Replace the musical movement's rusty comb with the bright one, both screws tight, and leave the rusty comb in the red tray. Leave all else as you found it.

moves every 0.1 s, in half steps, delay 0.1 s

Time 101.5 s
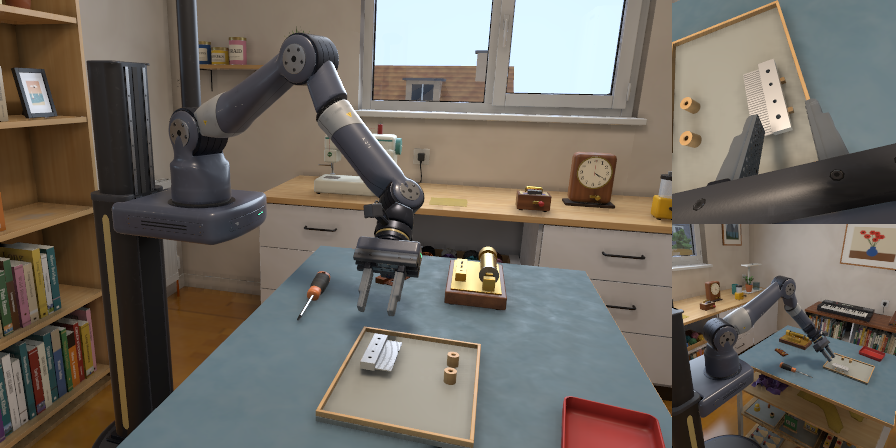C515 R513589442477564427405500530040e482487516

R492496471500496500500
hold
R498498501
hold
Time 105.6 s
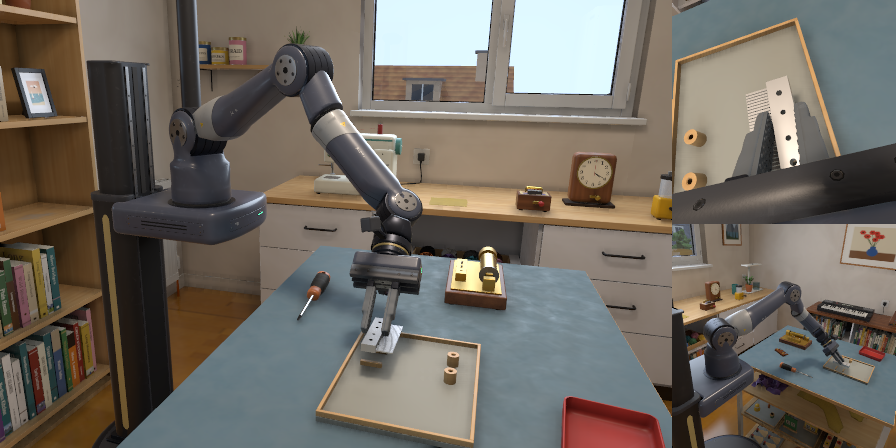C515 R513592431478564426404500528021e480492510

R505490517
R512482536
R522474558
R530472575
R538472589
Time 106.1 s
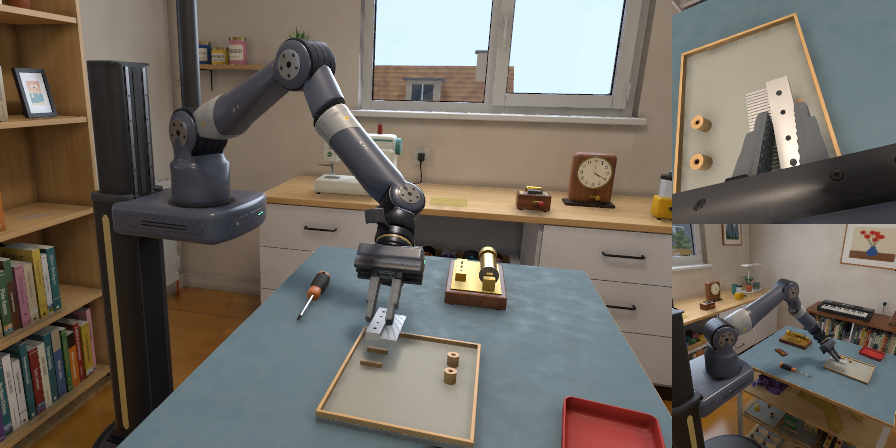C515 R516588440479564426404500528021e482487518

R539476593
R540478595500498500500
R539480597
R541482599
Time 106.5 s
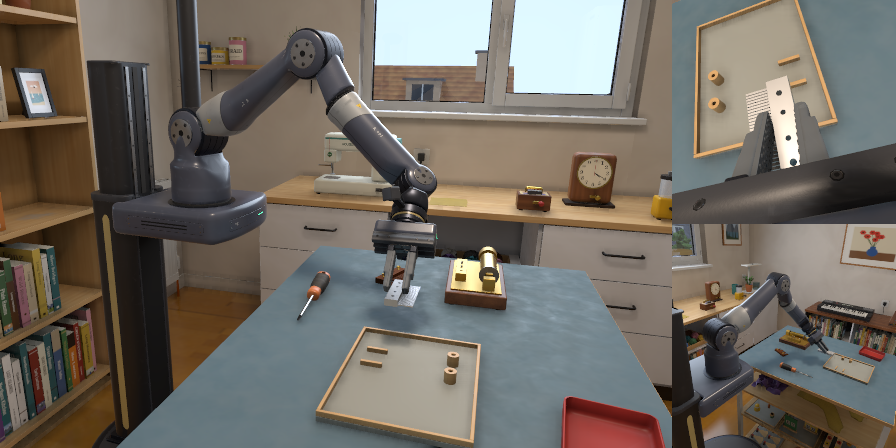C515 R525583460479564426404500527021e487482530

R541486599502500499500
R541486599
R540486597
R540488597500498500500
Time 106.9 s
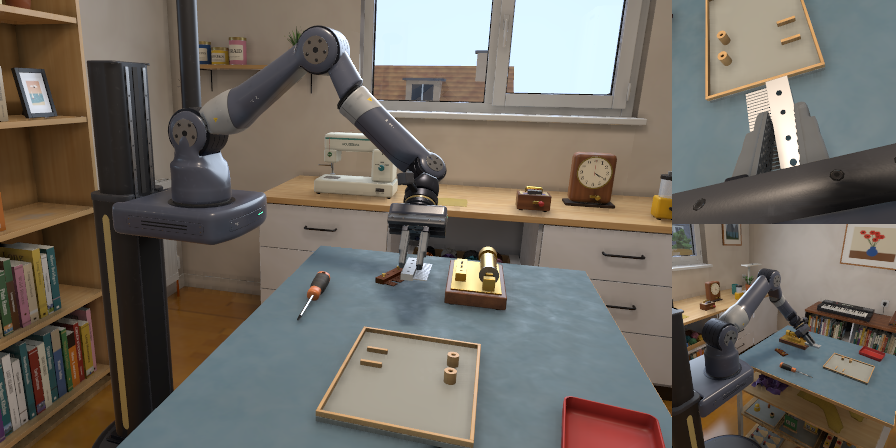C515 R535580482479564426404500527021e491481543

R540490597
R541492599
R542494596
R540498595
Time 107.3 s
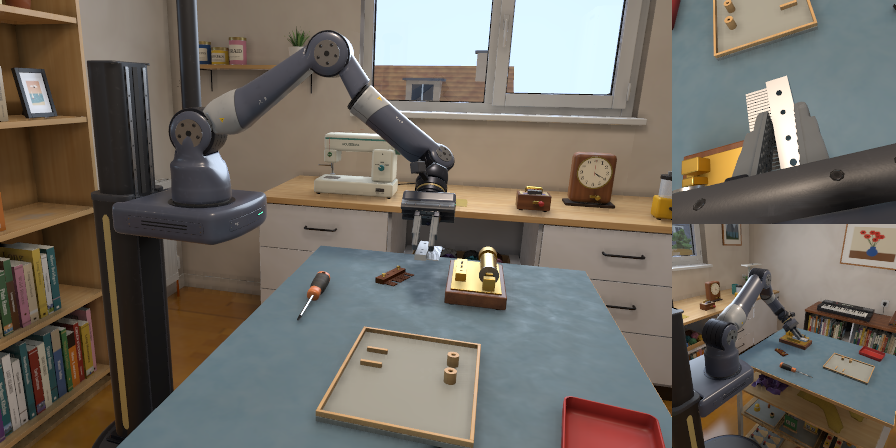C515 R544578504480564426404500527021e494484556

R540500595
R537506592500498500500
R532510582
R524510560
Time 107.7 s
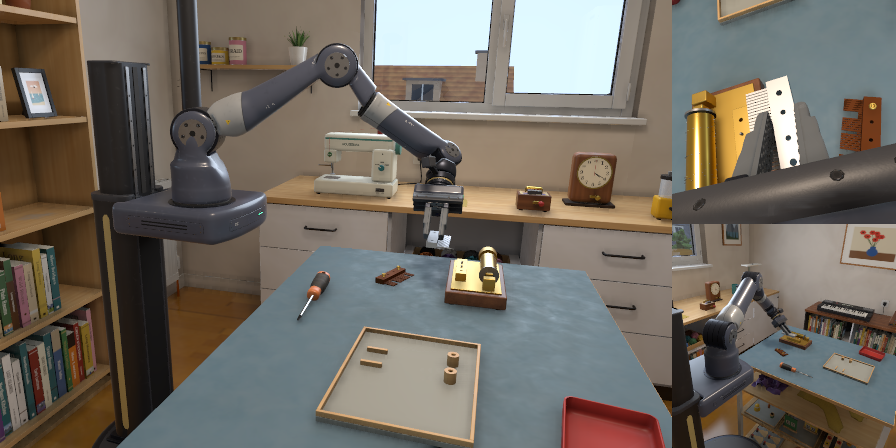C515 R553580524480564426403500526021e498491567

R516506537
R507502517
hold
hold
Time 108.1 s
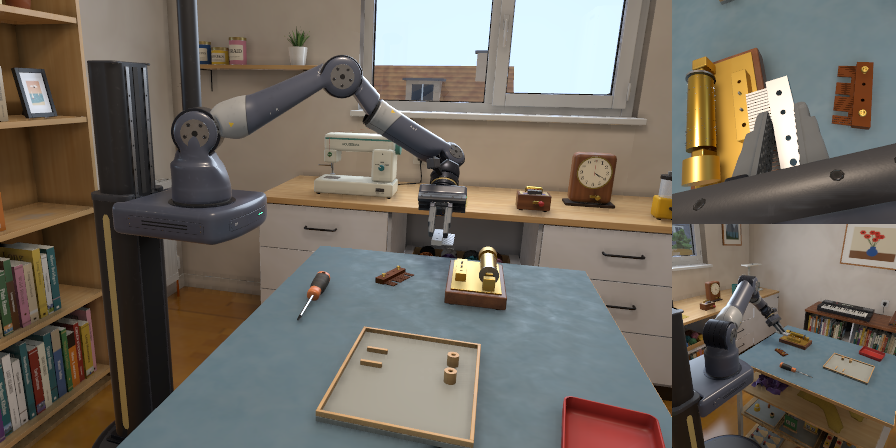C515 R556581532480564426403500526021e499494570

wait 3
R497496497
hold
hold
R498498499
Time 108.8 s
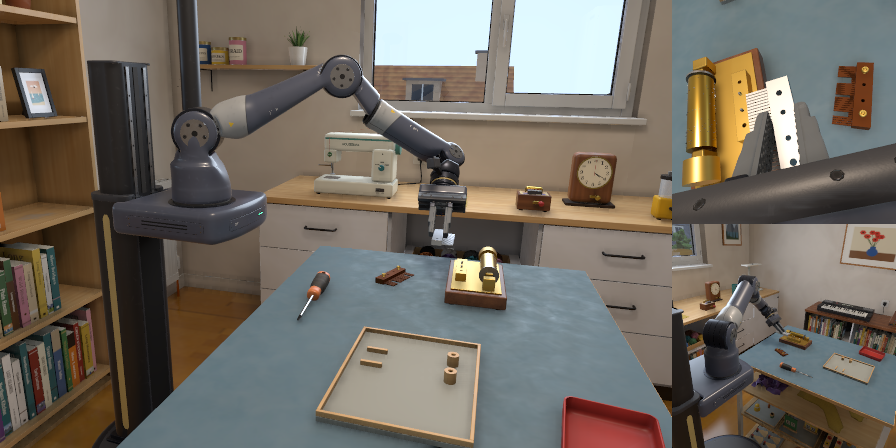C515 R556581531480564426403500526021e499493570

hold
R499498496
R504498484
R512498468
R522500451
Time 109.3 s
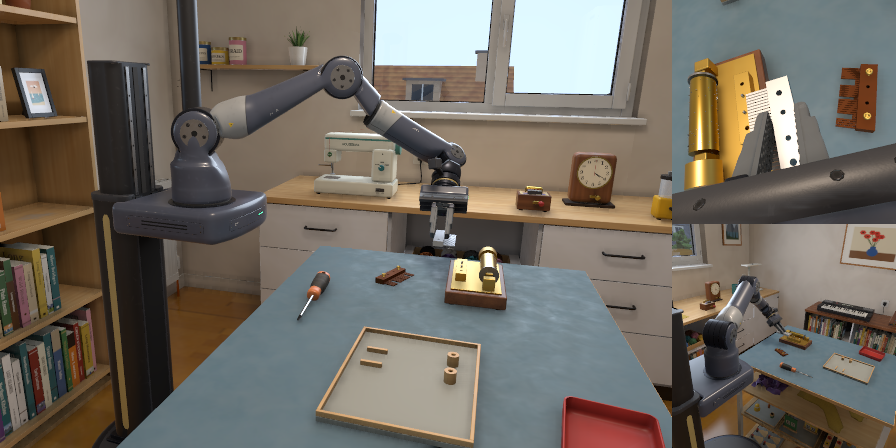C515 R558581528480564426403500526021e500495568

R529500438500498500500
R531502438
R528504443
R518516460
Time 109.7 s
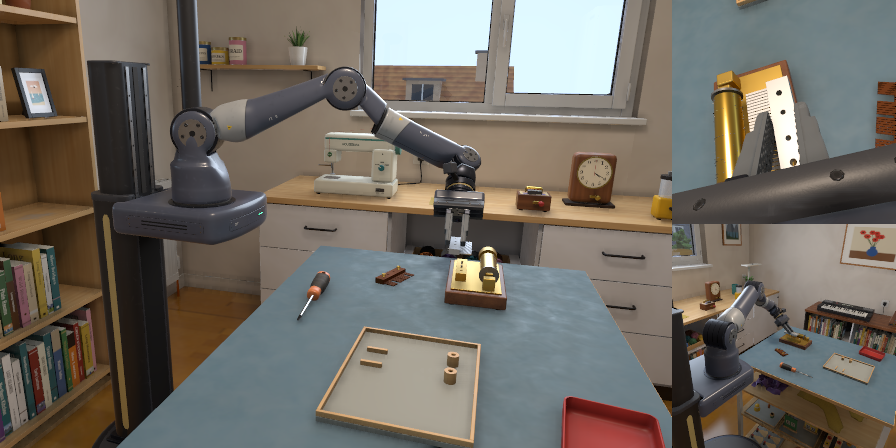C515 R564582515480564426403500525021e502503561

R509528479
R502526493
R499518498
R498510501
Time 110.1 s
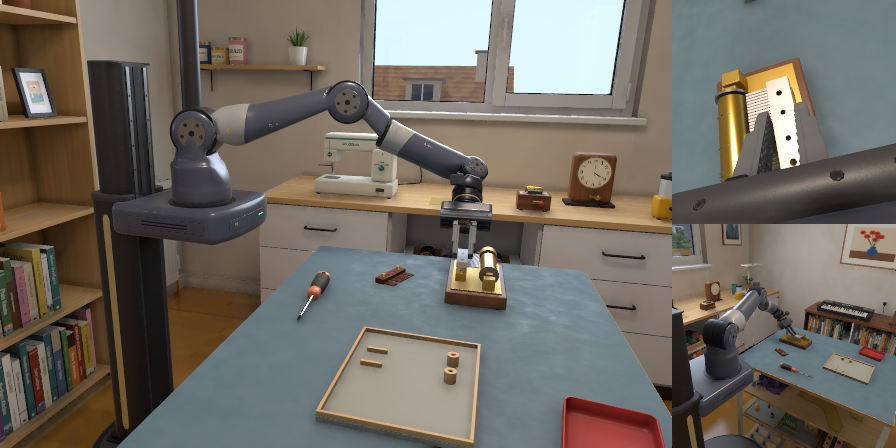C515 R566588512481564426403500525021e503508559

R498508501
hold
hold
hold
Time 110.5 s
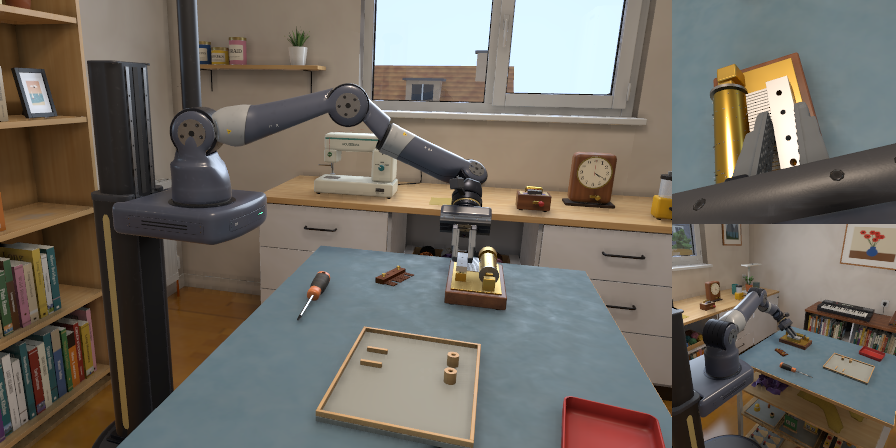C515 R566589513481564426403500525021e504509560

R496502499
R498504499
R498502499
hold
hold
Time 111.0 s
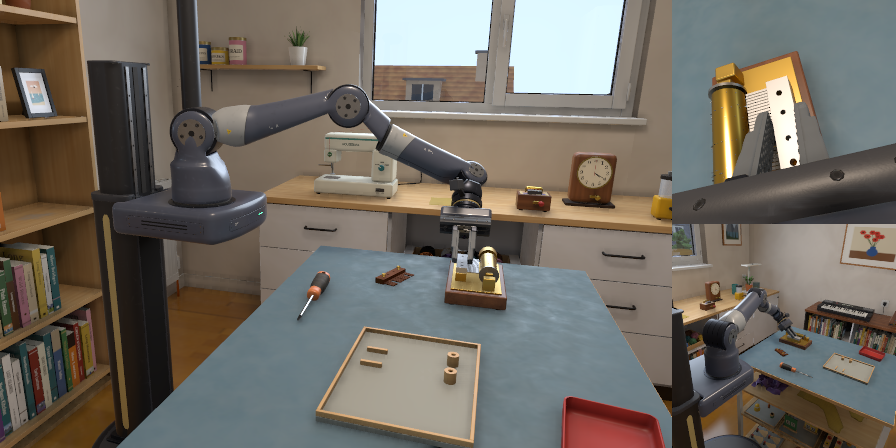C515 R566590513481564426403500525021e504510559

R498500499502500499510
hold
R498500499500500500500
hold
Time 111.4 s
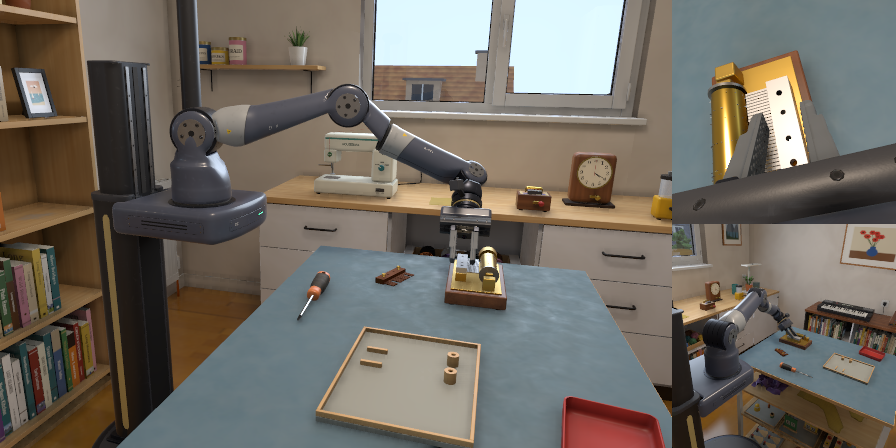C515 R566590512481564426403500525031e504510559

R496488501
R496472499
R490458501507496502495
R474450503517488508500
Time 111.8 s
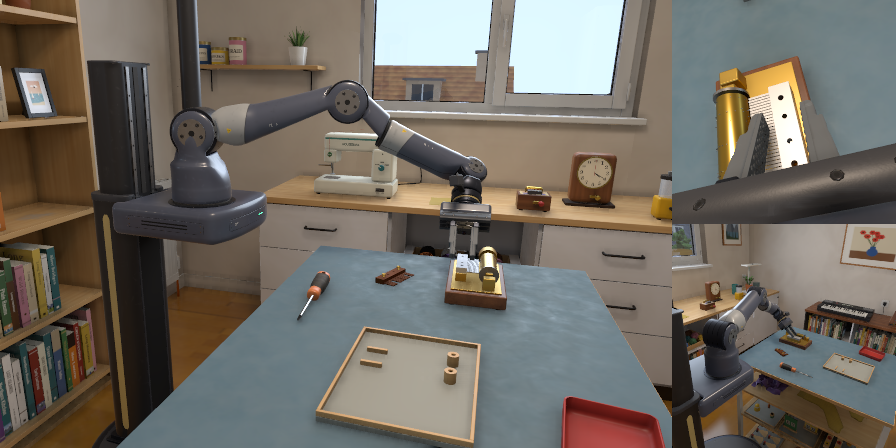C515 R565586513481566427403499524030e503505559

R458456507526480514500
R449478510536474517500
R444500509538470517500
R442510509539468514500
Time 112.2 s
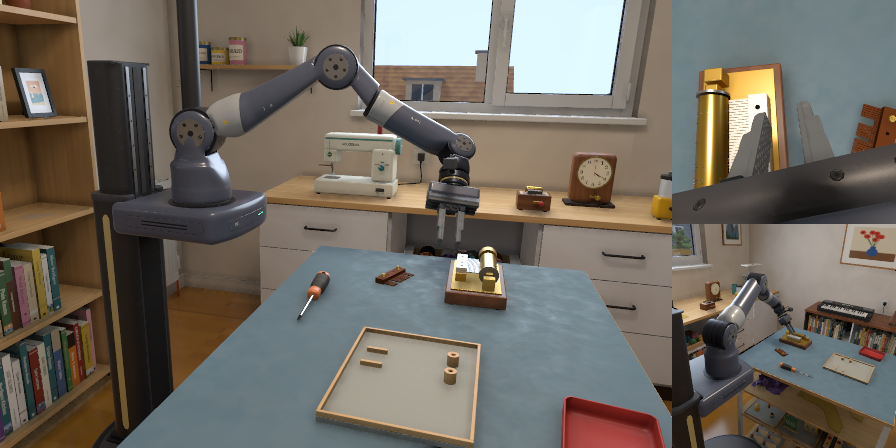C515 R555581514485579441401484503026e495485556

R441512512539466512500
R443514511536464511500
R443516511538464509500
R443518513537464507500
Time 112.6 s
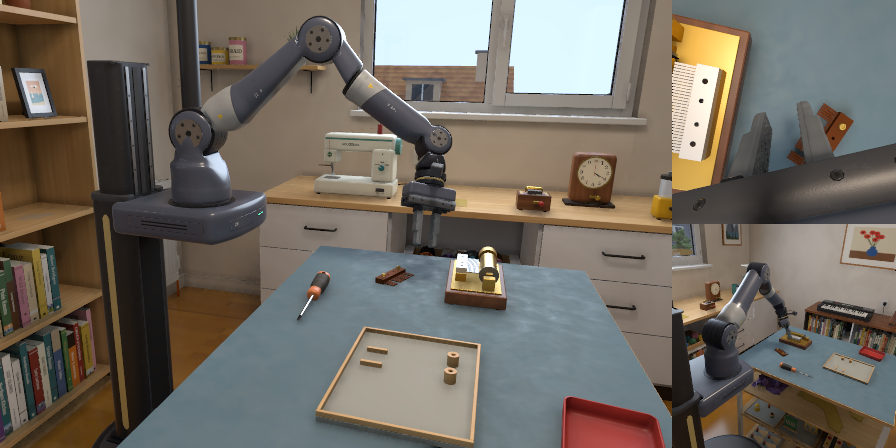C515 R543584517491592463406479472026e486473550

R443520511536460505500
R443524511533460501500
R445528511533462499500
R449534512531464498500
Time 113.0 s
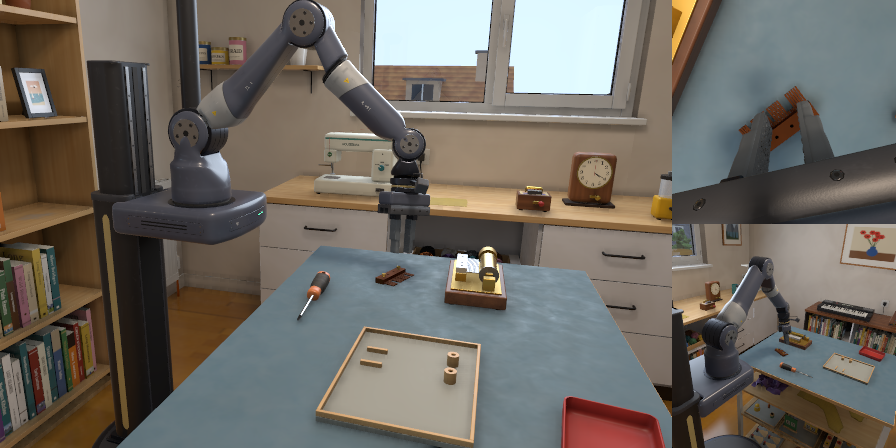C515 R530590520496599486420489441026e480467544

R459532509524468496500
R469526506517476495500
R480516503510486497500
hold
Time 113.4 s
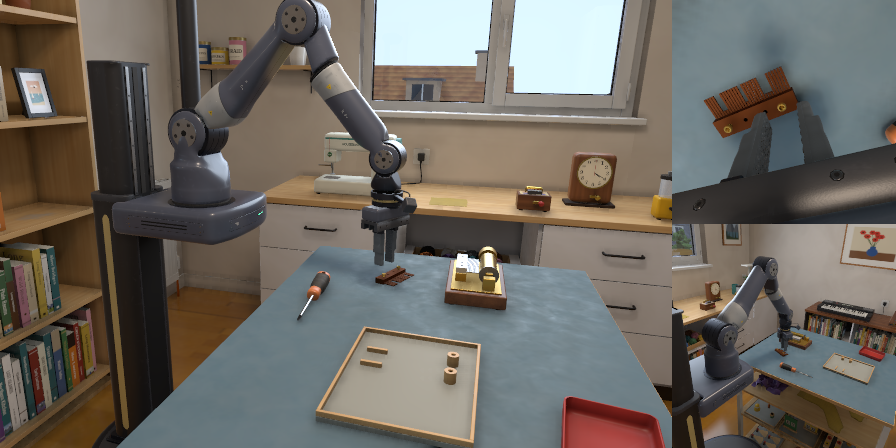C515 R524596521500600499431500427026e479467539

hold
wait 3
R499500502
hold
hold
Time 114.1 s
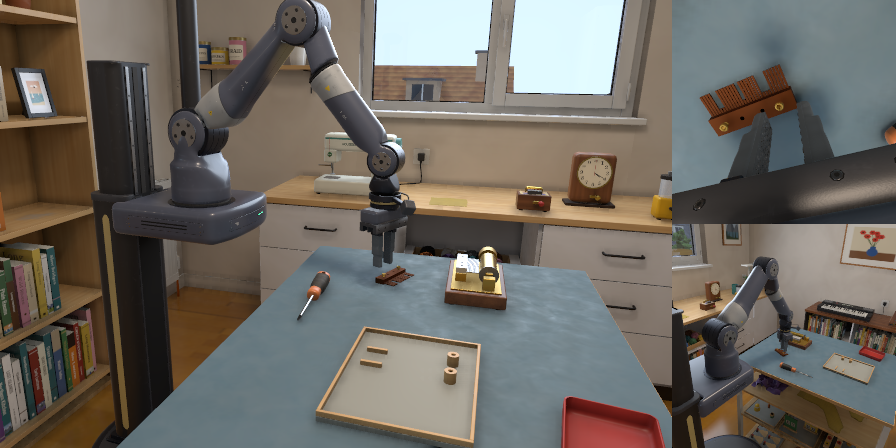C515 R524596522500600500432500427026e479467539

hold
R501510502502500499491
R503520503
R502522501
R501520502
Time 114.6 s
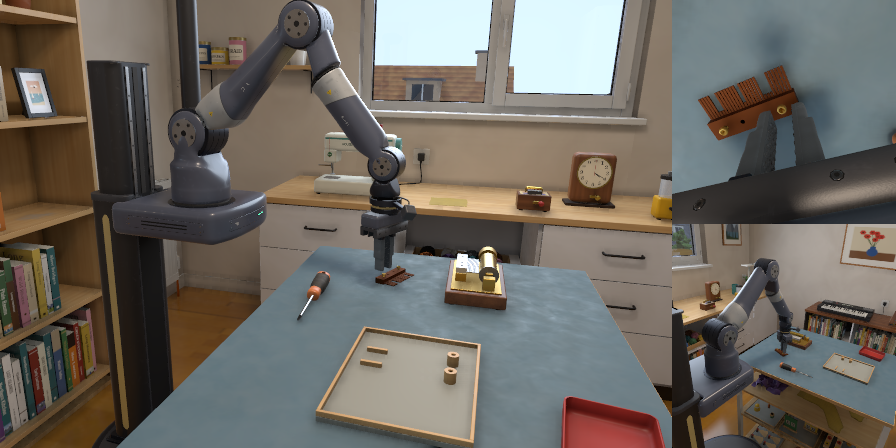C515 R524600522500600501432500427017e481470538

R501516502500500500500
R498514501
R498508499
hold
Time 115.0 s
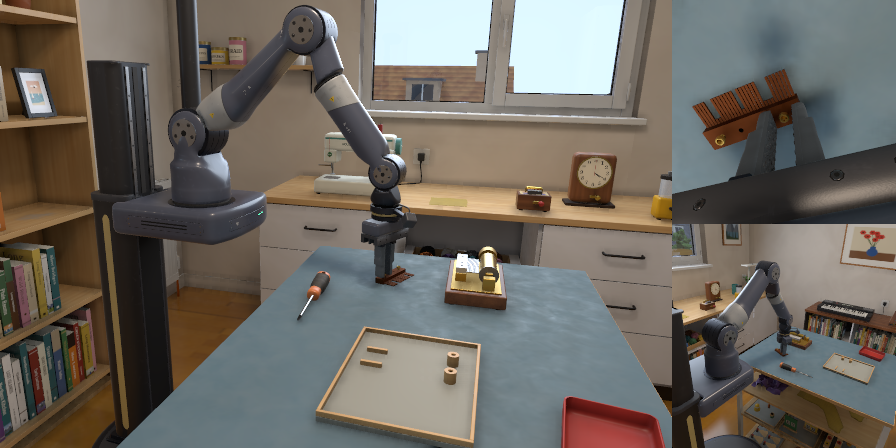C515 R524603522500600501432500427017e482472538

R498498501
R498498501500500500483
hold
hold
hold
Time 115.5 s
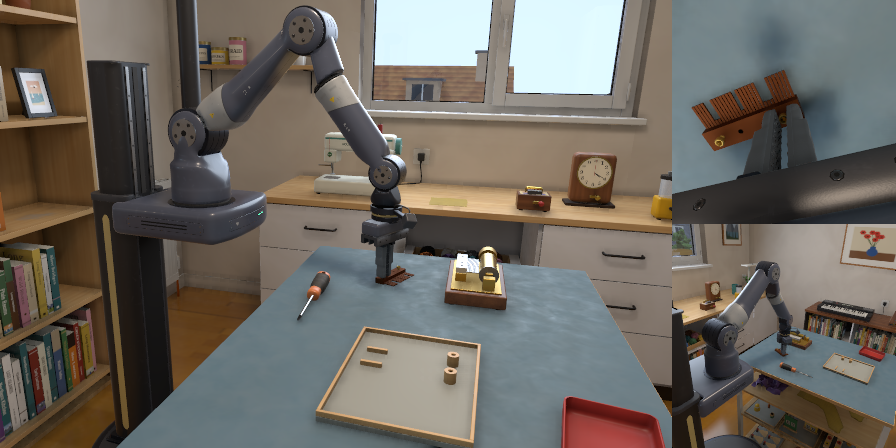C515 R524603522500600501432500427008e482472538

hold
hold
R498488501
R498476501
R498466501
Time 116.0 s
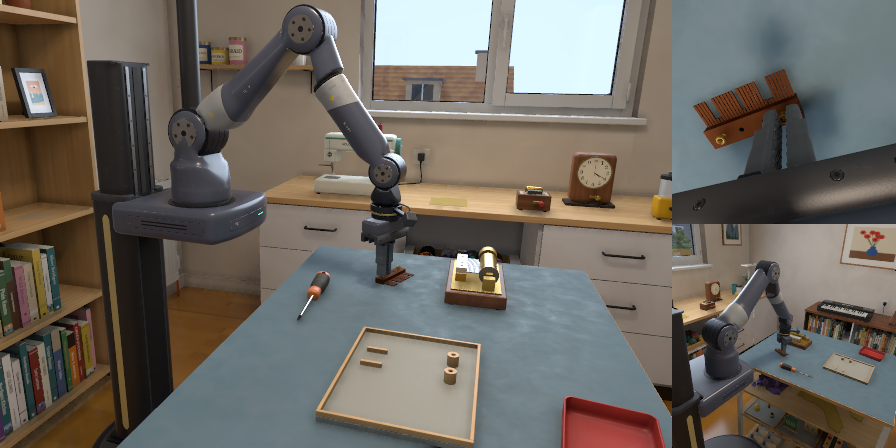C515 R524600522500600500432500427008e481470538

R501460498
R524452489500496500500
R550450478500492500500
R571454471500490500500
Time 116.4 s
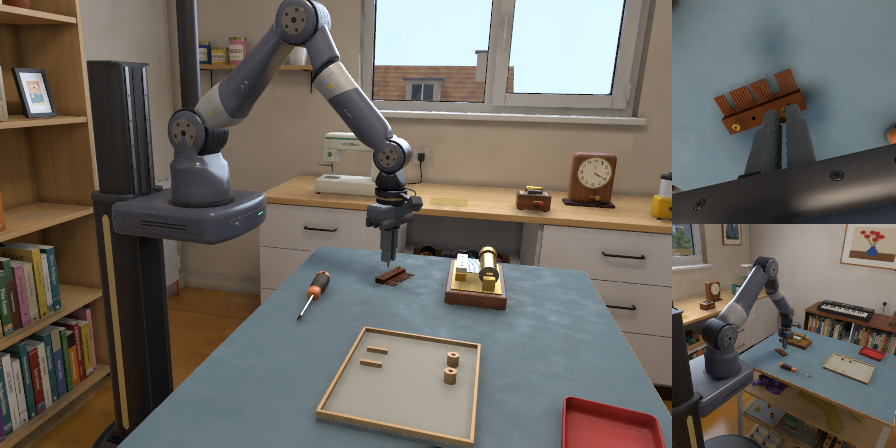C515 R530591520500600500434500425008e479467539

R582462466500490500500
R588468464500488500500
R590470464499488498500
R584478465499488498500
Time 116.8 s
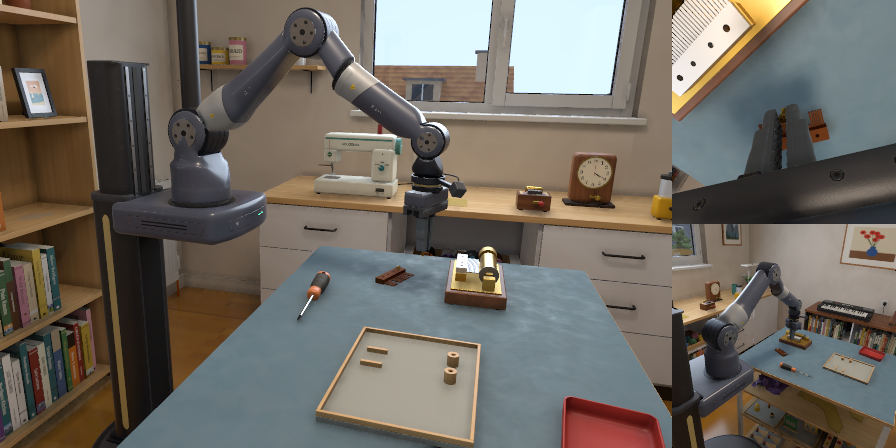C515 R549583512499600500440500420008e485476537

R577484469499490498500
R558492476499492498500
R535498484
R516500491500498500500
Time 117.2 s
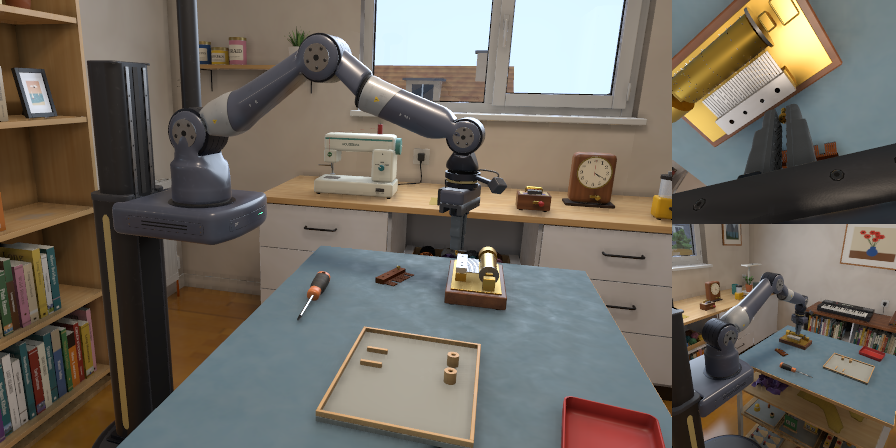C515 R563582507500600500445500416008e491487534

hold
hold
R498498501499500498500
hold
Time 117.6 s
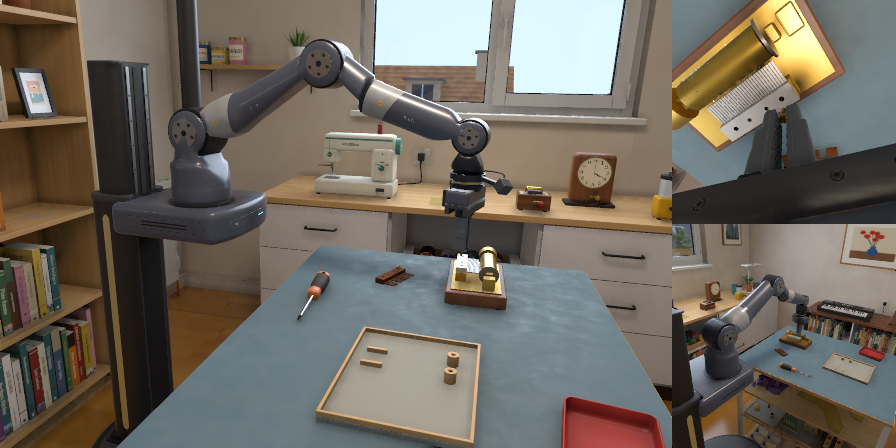C515 R563582507499600500446500416008e491488534

R498498501
R498500501
R500506500
R501514498
R503516497
